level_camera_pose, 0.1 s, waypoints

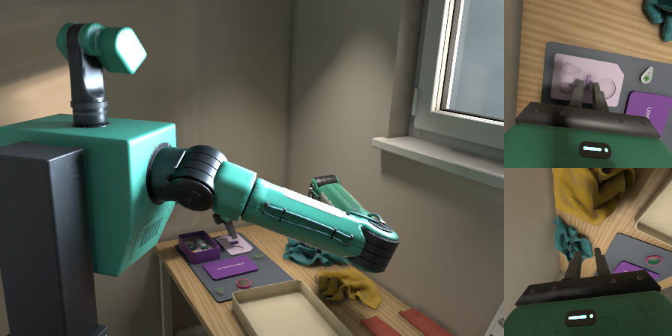R 236 623 1364, 5 91 42, -61 36 -71, 26. L -62 755 1632, 31 94 16, 45 0 -89, 18. Base. Camera 812, 1 28 96, 100 -2 0
R559656591505591542439536429026 L485689658531594516545500411018 B500500500

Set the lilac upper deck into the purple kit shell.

R559656591504591541439535429026 L485690658530594516545501411018 B500501500
